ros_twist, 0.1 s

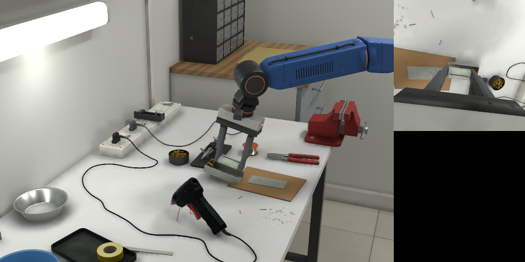R 463 647 71, 15 14 -98, 72 66 21, 68. Camera -877 1313 790, 85 -36 -38, -39 -92 0

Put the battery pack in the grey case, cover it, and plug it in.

twist: {linear: {x: 0.016, y: 0.008, z: -0.085}, angular: {x: 0.00, y: 0.00, z: 0.00}}
gripper: {position: 0.064}
